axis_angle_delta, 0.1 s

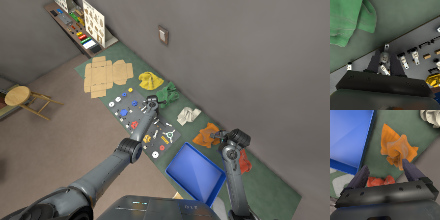R 299 -330 203, 0 0 -100, 100 0 0, 94. L 542 111 44, 0 0 -100, -99 -15 0, 31. Base. Camera 216 4 928, 36 2 -93, 7 -100 0

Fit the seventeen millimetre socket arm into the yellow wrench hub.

right position: 0.0 0.0 0.0
left position: 0.0 0.0 -0.8; rotation: -0.36 -0.92 0.16 0.1
base: 0.0 0.0 0.0
